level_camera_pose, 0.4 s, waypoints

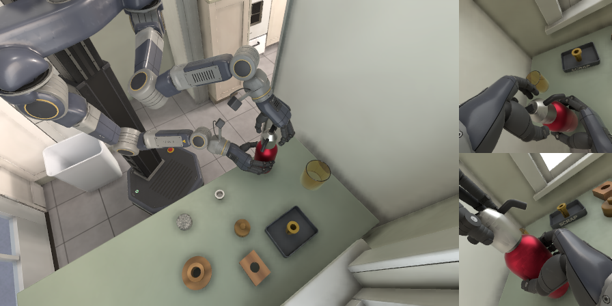R 123 650 401, 90 28 32, 33 1 -94, 67, tips 15 6 124, 21 88 125, 4 89 125, -12 89 122, -27 86 109. L 124 539 401, -1 100 1, -86 -1 51, 64, tips 15 -7 124, 24 -86 126, 6 -86 125, -10 -40 66, -22 -40 59. Camera 736, -1 85 53, 100 1 0
R531663350590528532533501406067t500500500i500500500m500500500r500500500l500500500 L531635350499600501414499551064t500500500i500500500m500500500r500500500l500500500

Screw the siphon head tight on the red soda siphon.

R531663350591528532533501406052t502547488i498475497m500485498r500493500 L531635350499600501414499550054t500495500i500505500m500505500r500501500
